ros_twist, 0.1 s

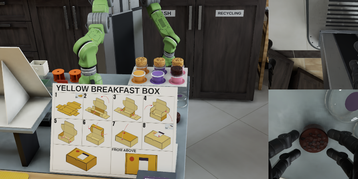R 444 -477 820, 8 -2 -100, 23 97 0, 44, tips 18 -29 146, 18 31 146, -18 31 146, -18 -31 146. L 77 189 599, -25 0 -97, 0 -100 0, 126, tips 18 74 147, 18 -74 147, -18 -74 147, -18 74 147. Base. Camera 1596 -1004 1604, -73 47 -50, 56 83 -5

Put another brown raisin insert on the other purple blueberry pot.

right_twist: {linear: {x: 0.001, y: 0.002, z: -0.038}, angular: {x: 0.00, y: 0.00, z: 0.00}}
right_gripper: {position: 0.020}
right_thumb: {thumb_x: 0.000, thumb_y: 0.036, thumb_z: 0.000}
right_index: {index_x: 0.000, index_y: -0.034, index_z: 0.000}
right_middle: {middle_x: 0.000, middle_y: -0.034, middle_z: 0.000}
right_ring: {ring_x: 0.000, ring_y: 0.034, ring_z: 0.000}
left_twist: {linear: {x: 0.000, y: 0.000, z: 0.000}, angular: {x: 0.00, y: 0.00, z: 0.00}}
left_gripper: {position: 0.126}
left_thumb: {thumb_x: 0.000, thumb_y: 0.000, thumb_z: 0.000}
left_index: {index_x: 0.000, index_y: 0.000, index_z: 0.000}
left_middle: {middle_x: 0.000, middle_y: 0.000, middle_z: 0.000}
left_ring: {ring_x: 0.000, ring_y: 0.000, ring_z: 0.000}
cmd_vel: {linear: {x: 0.000, y: 0.000}, angular: {z: 0.00}}
